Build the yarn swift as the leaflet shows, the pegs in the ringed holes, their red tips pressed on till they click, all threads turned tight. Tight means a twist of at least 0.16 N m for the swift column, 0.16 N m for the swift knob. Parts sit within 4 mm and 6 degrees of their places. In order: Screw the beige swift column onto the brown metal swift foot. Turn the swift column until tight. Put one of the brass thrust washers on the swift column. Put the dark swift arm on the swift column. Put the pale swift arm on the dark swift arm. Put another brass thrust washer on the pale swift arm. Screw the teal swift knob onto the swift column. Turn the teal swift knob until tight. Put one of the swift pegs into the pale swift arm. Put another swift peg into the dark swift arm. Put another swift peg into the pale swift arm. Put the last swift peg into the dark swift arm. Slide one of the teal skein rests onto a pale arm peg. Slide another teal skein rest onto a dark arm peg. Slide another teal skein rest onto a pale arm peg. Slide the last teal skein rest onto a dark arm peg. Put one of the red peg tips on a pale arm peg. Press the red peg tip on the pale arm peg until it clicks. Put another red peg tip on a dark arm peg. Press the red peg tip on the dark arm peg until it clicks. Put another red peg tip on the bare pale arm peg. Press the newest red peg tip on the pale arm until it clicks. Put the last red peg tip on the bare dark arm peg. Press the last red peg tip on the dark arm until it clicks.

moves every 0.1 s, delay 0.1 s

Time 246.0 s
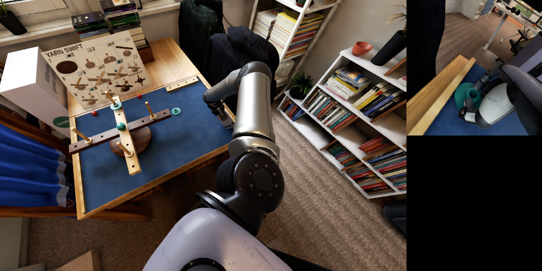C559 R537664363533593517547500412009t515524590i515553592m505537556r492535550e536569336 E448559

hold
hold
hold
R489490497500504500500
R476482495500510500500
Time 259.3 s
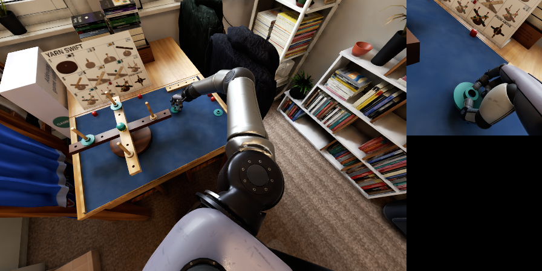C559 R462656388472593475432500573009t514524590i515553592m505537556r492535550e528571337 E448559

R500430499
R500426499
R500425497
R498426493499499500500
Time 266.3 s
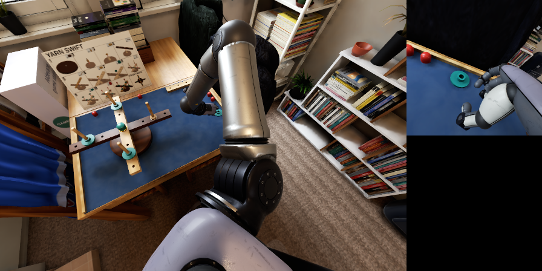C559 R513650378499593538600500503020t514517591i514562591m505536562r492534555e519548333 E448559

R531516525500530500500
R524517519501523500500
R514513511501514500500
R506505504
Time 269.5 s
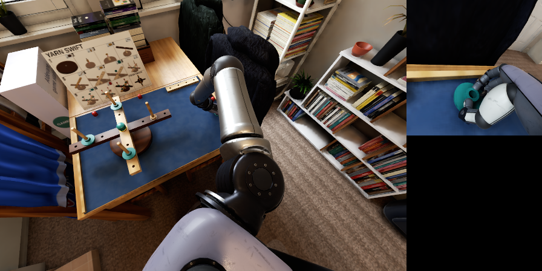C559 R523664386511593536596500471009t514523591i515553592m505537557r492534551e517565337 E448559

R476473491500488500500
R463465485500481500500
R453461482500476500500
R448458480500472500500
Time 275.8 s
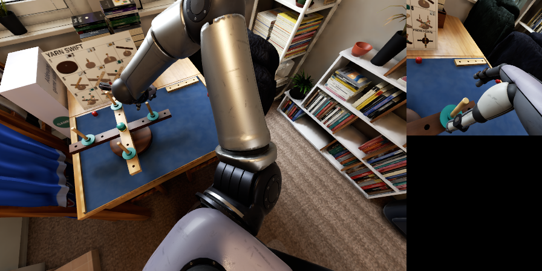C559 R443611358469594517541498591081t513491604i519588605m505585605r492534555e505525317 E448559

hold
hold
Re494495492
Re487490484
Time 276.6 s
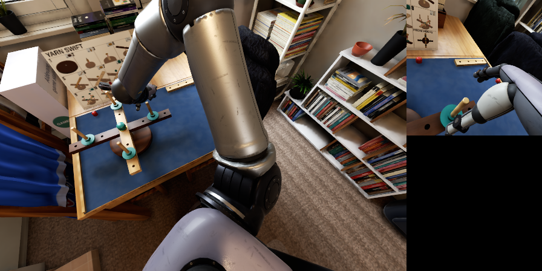C559 R443611358469593517541497591081t513489603i520589604m505590605r492534555e499520308 E448559

hold
hold
hold
R503485501500499499500t500502501i500498501m500498501
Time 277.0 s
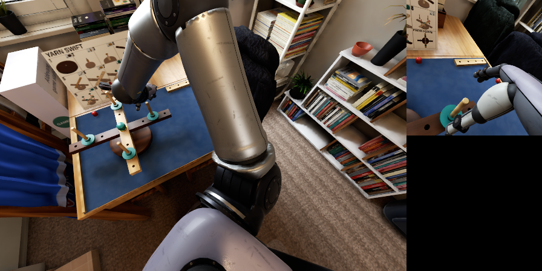C559 R443611358469593517541498591081t513489603i520589604m505590605r492534555e498520307 E448559

R509473506499496498500t500510501i500486501m500489500
R524475518498490495500t500512501i500485501m500488500
R540491529497484492500t500512501m500489500
R549512536497480490500i500490499m500488500
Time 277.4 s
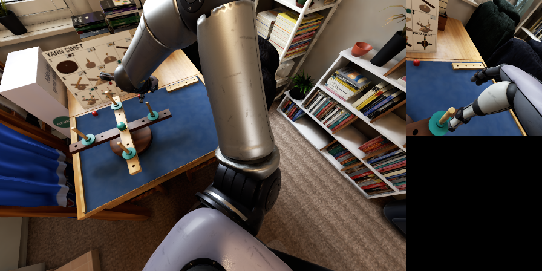C559 R453604365474596510528498596061t513502606i520574605m505577605r492534555e509517309 E448559

R552527538497478490500i500489500m500488500
R551535538498478489500t500503498i500489500m500488500
R551537537499478489500t500507499i500495500m500493500
R551538537500478488500t500510500i500496500m500495500
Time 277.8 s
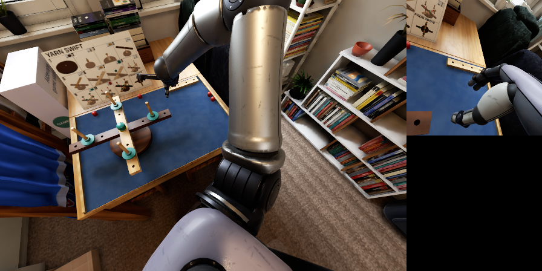C559 R470615377484599502504499600045t513506605i520563605m505565605r492534555e522523318 E448559

R552537537500479488500t500511500m500496500
R552537537501479489500t500502500i500497500
R552537537502478489500t500501500i500499500
R552537537503478489500t500501500
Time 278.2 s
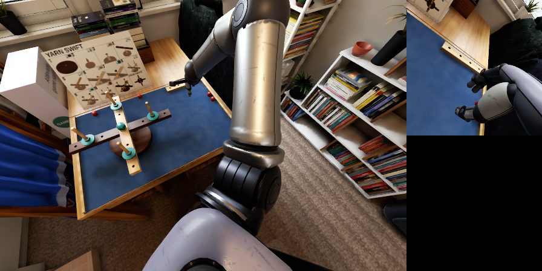C559 R489629391497600500476499597035t513513605i520560605m505561605r492534555e525532325 E448559

R551537536504478489500t500507499i500498499m500497499r500500499
R549537535505479490500t500502500i501500500m500499500r500500501
R547538533505481491500t500505499i500498499m500498499r500500499
R539536527504484492500t500501500i500502500m500502500r500500501
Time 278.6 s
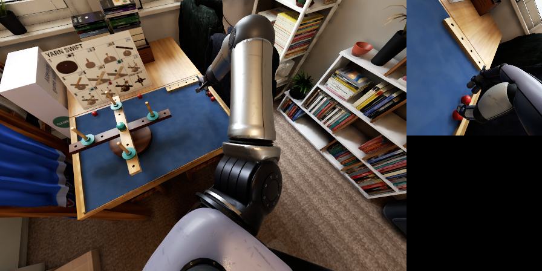C559 R510645406511599507449500586029t513518604i520559605m505559605r492534555e527546332 E448559

R529531519503488494500t500501500
R515519510i500502501e505525506
R506508504502498499500e504513503
Re501504501
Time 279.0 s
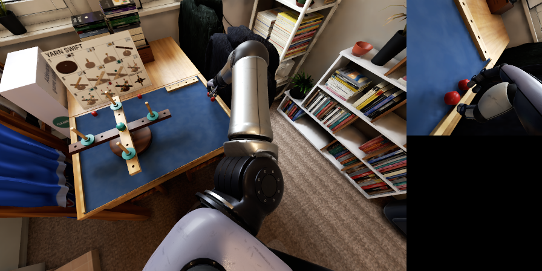C559 R515652410514599510442500581031t513518604i520561605m505561605r492534556e530556335 E448559

hold
hold
hold
R500510498
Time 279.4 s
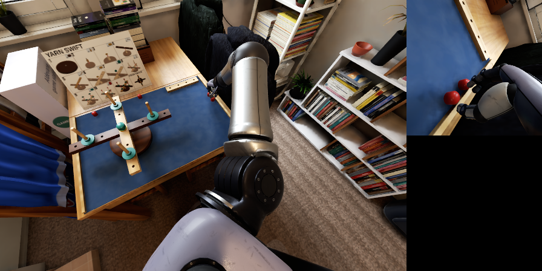C559 R515652410514598510442500581031t513518604i520561605m505561605r492534556e530557335 E448559

R500520498
R501524498
R500520499
R500511499
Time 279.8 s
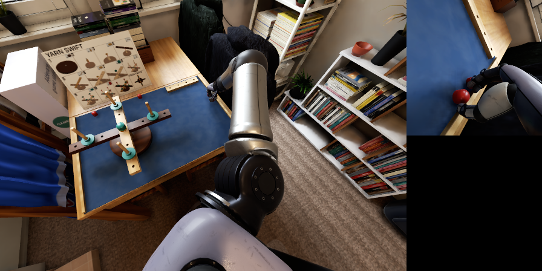C559 R516660410514598510442500581031t513518604i520561605m505561605r492534556e531563336 E448559

hold
Rm500501501
hold
hold
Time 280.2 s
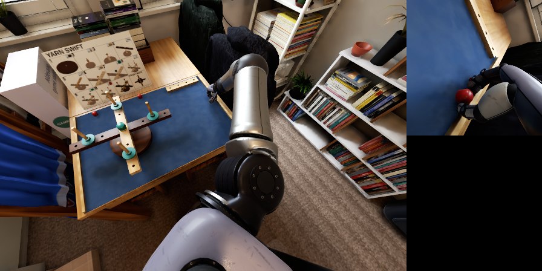C559 R515660410514598511442499581030t513518604i520561605m505560605r492534556e532564337 E448559

R500504498m500502501
R500504498498500499500
Rm501502502
R500504498
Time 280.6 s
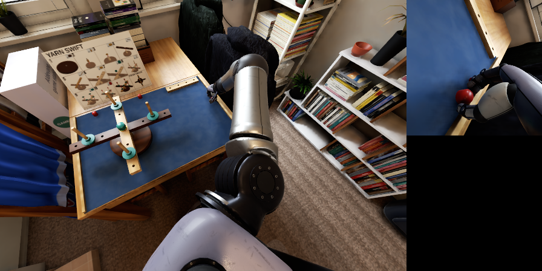C559 R515660411514598511442499581031t513518604i520561605m505561605r492534556e532564337 E448559

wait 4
Rm501502500
hold
hold
Rt500505500i500494500m500495500
hold
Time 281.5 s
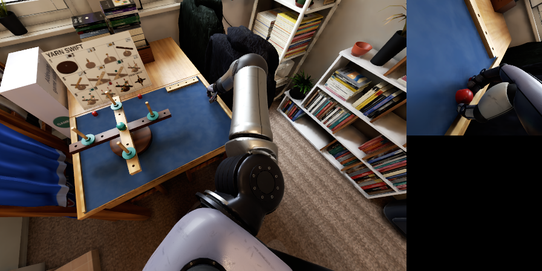C559 R515660411514598511442499581029t513519604i520560606m505561605r492534556e532564337 E448559

Ri500494500
Rt500504500i500494500m500495500
R500498498t500504500i500494500m500495500
Rt500499500i500499500m500494500
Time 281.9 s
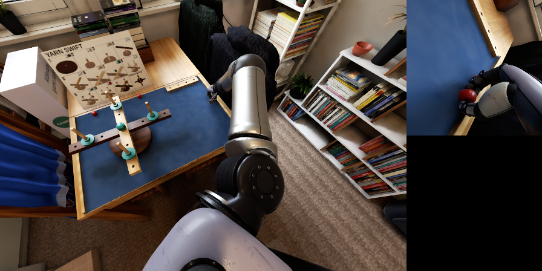C559 R516661410515598509442501581019t513522605i520553606m505555606r492534556e531564336 E448559

Rt500503499i500498499m500499499r500500499
Rt501509498i499496498m500498498r500500498
Rt501511497r500500497
Ri499495499m500497499
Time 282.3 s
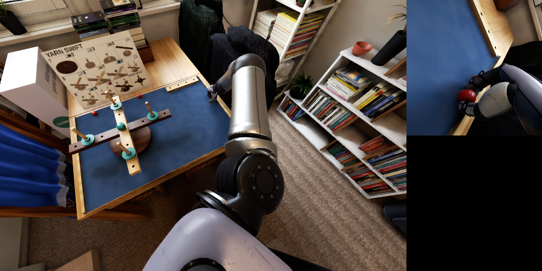C559 R516661409515598509442501581018t513523604i520553605m505554605r492534554e531564336 E448559

Rt500509498m500496499r500500498
Rr500500498
Ri499494498r500500498
hold
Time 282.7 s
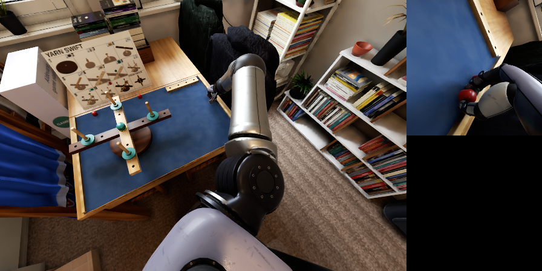C559 R516661409515598509442501581018t513523604i520553606m505554605r492534551e531564336 E448559

R499499498r500500498
R497499497
R496499497
Rt501509498r500501498
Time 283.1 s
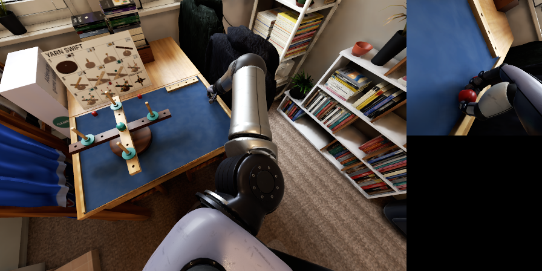C559 R515661409514599509442501581018t513523604i520552605m505554605r492534550e531564336 E448559

hold
hold
R494490492500499500500
R486482483500498500500r500501499
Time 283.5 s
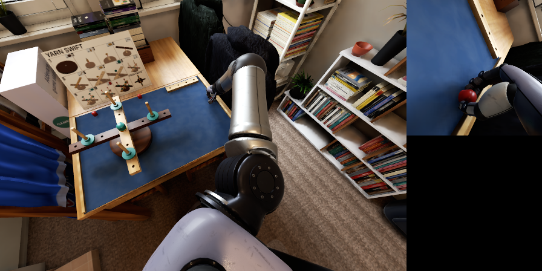C559 R514661408515598509442501581018t513523604i520552605m505554605r492535548e532563336 E448559

R474474470500496500500
R466472460500494500500
R459470452500493500500
R456469449500492499500e521477487
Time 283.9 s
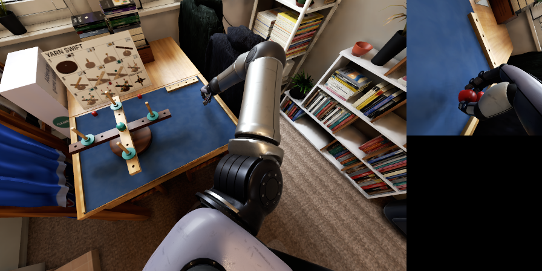C559 R501650394514598511436500577018t513523604i520552605m505554605r492536547e541553332 E448559

R454469448500492499500e513477488
R454468448500492499500e504477490
R455468447500492500500e497476491
R455468447499492500500e492476492
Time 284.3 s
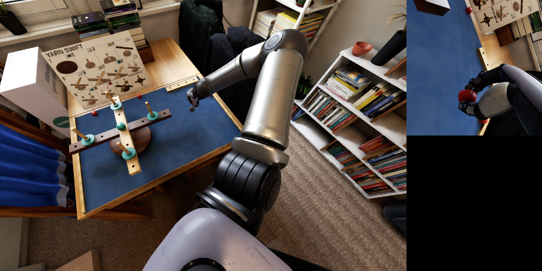C559 R486640377513598513429501571018t513523604i520552605m505554605r492536547e545545328 E448559

R455469448499492500500e487475492
R455469448500492499500e482477493
R455469448500492499500e479476492
R455468448500492500500e475476491
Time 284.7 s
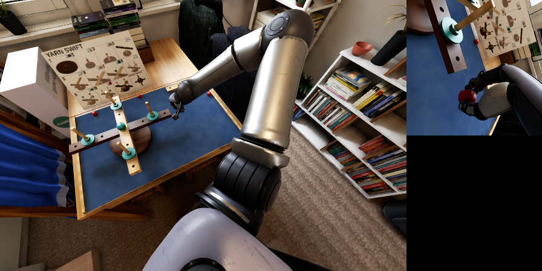C559 R468627356513598514422501562018t513523604i520552605m505554605r492536547e539536325 E448559

R455469448499492500500e471475490
R455469448500492500500e468474487
R455469448500492500500e466475484
R455469448500492500500e465476481
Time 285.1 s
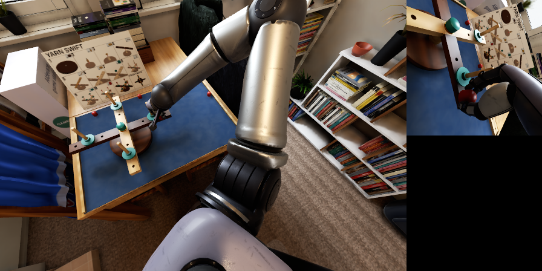C559 R454617340512598516417501555018t513523604i520552605m505554605r492536547e528527321 E448559

R455469448499492500500e465477479
R455469448500492500500e465479478
R455473448500492500500e464483478
R457481450500493500500e463489479
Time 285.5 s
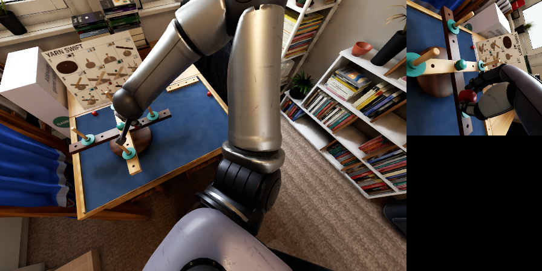C559 R437606322511598517412501547018t513523604i520552605m505554605r492536547e514519313 E448559

R466499460499494500500
R476513472499496500500
R487515485
hold
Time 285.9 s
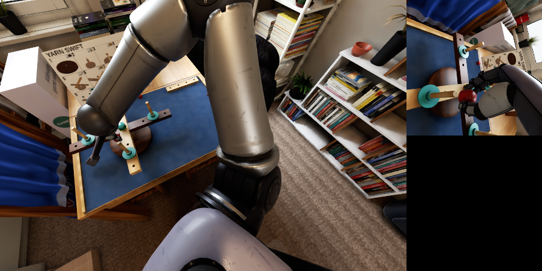C559 R428608310510598517409502542018t513523604i520552605m505554605r492536547e503519309 E448559

R499502498t502509498i500496499r500501500
hold
hold
hold
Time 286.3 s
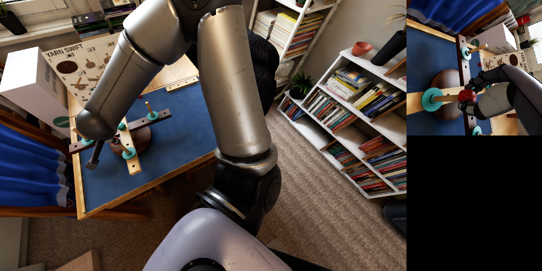C559 R427609310510598517409502542018t514523604i521552605m505554605r492537547e502519309 E448559

hold
R500500500
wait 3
R501501499
R501503500
R501505500
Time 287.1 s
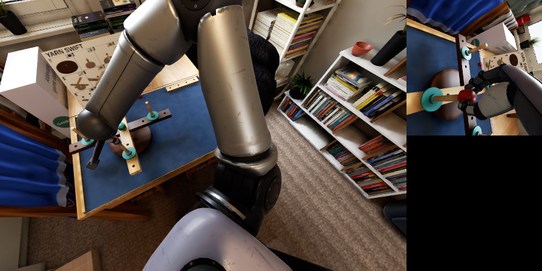C559 R428609310510598517409502542018t514523604i521552605m505554605r492537547e502519309 E448559

R500507499
R500508499
R500508499
R500505499
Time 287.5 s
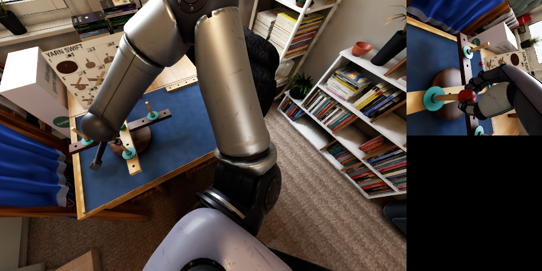C559 R428612310510598517409502542018t514523604i521552605m505554605r492537547e501520310 E448559

Rt500509498
hold
hold
Rt500505499i499498499m500498499
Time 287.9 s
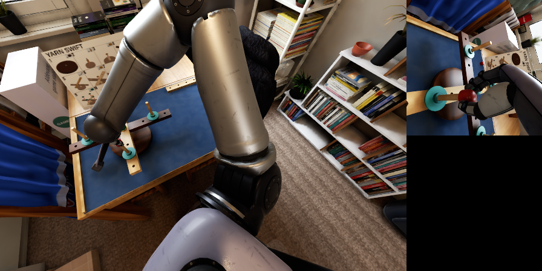C559 R428613310510598517409502542018t513523604i521552605m505554605r492537547e500520310 E448559

R499498499t501500500i500499500m500499500
R499497499t500498500i500502500m500502500
R500496499t500497500i500503500m500503500
R500491499499500501500t500496500i500504500m500504500
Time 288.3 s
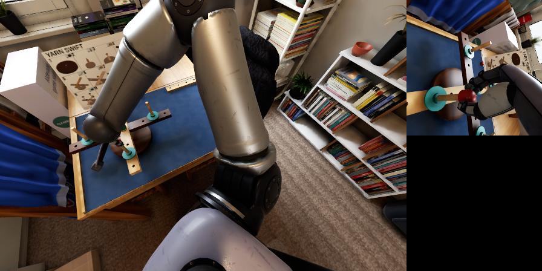C559 R428612310510598517409502542021t514521605i521554606m506555606r492537547e500520309 E448559

R501486499497500502500t500496500i500507500m500505500r500499502
R501486499494500503500t500498500m500504500r500499504
R501489498493500503500r500499504
R500494499495500502500t499500500i499501500r500499505
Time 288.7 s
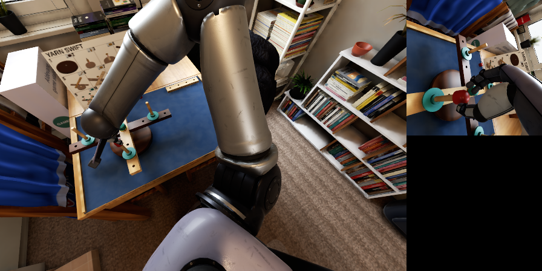C559 R428608310507599512409502542030t513518605i521560606m506560605r492536550e505519311 E448559

Rr500499504
Rr500499504
Rr500499502
hold
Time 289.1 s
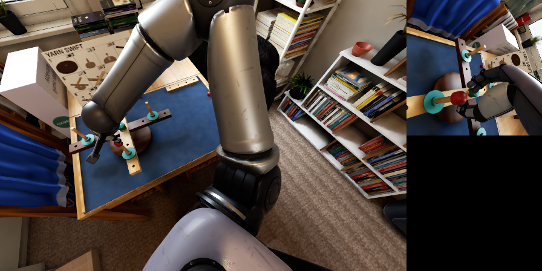C559 R428607310506599509409502542031t513518605i520561606m506561605r492534555e506520311 E448559

hold
hold
R500500498
hold
R500500498
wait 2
Rt500509500i500491500m500491500
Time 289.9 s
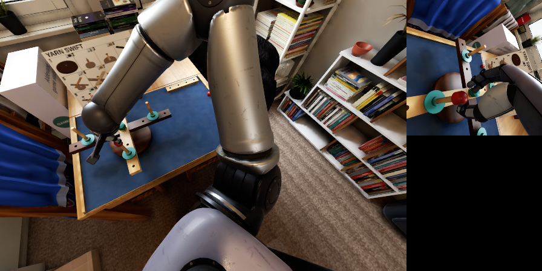C559 R428608310506599509409502542031t513518605i520561606m506561605r492534555e506520311 E448559

R500500499t500504499i500497499m500498499
Rt501517496i499491498m499492497r500500499
R500501499t500504500i500494500m500494500r500500501
R500501499i500497501m500497501
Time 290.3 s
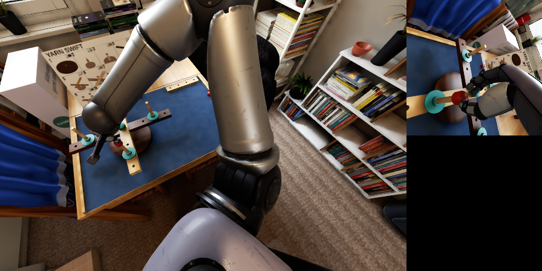C559 R428608310506599509409502542010t513529603i519552605m505552605r492534555e506520311 E448559

R500502499t500498502i501498501m500498502r500500501
R500504498t500501500i500498500m500499500
R501506496t502516494i499491497m499491496r500500498
R502508495t500502500i500499500m500498500r500500499
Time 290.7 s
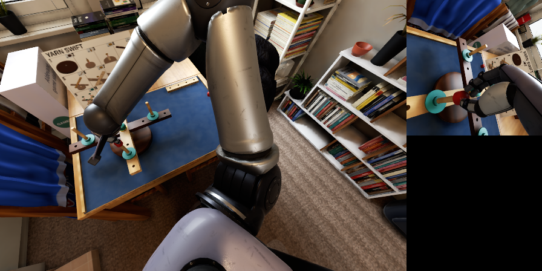C559 R428609309506599509409502542007t513530604i520549605m505550605r492534556e505520312 E448559

R502509495t500504499i500498499m500497499r500500499
R501510496r500500498
R501512497t499495502i500502501m500502501r500500501
R501515498t499494502
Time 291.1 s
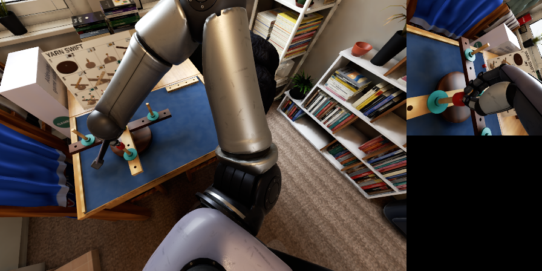C559 R428612308506599509409501542001t513534603i520547604m505547604r492534554e503521312 E448559

R501516499t499493503m500503502
R500515501t500493502m501504502
R500512502m501505503
R499504503t500494502m501506503
